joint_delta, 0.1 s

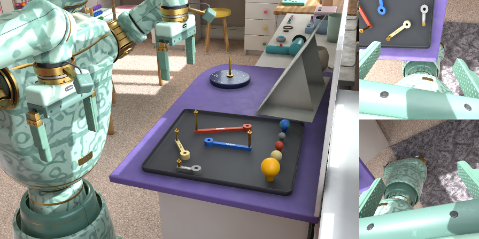R joints 142 61 -96 117 -109 129 -167, 447 -242 295, 1 0 -100, 0 -100 0, 110. L joints 146 29 -98 107 164 -115 114, 450 133 307, 1 0 -100, 1 -100 0, 110. Torso joints 207. Base. Camera 980 -684 671, -48 74 -47, 85 52 -5

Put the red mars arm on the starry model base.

R481448494455499491505500 L470520495475486489465500 B508501450
